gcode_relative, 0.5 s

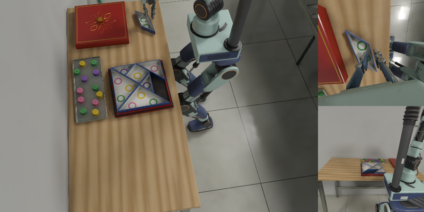R 290 -205 55, 1 0 -100, -99 -17 -1, 22. Base. Camera 420 1099 1378, -6 -48 -88, -99 15 -1

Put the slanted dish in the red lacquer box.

G91 G1 X0.1 Y0.8 Z-17.9
